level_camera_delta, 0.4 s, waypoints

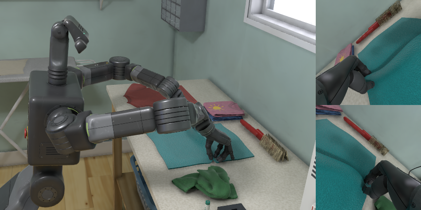R 251 760 1262, 1 100 1, 96 -2 28, 6, tips 15 24 124, 21 43 123, 4 48 125, -12 47 122, -28 91 109. L 172 760 1493, 2 100 1, -96 2 -28, 8, tips 14 -23 124, 20 -45 124, 4 -47 125, -13 -47 122, -27 -49 109. Base. Camera 1638, 1 40 92, 100 -3 0

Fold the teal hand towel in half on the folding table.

R502501499500500500494t501516496i499495498m501497499r500501500l501499500 L500503501500500500492t502480495i499506497m501505497r500500500l500500500 B500500500
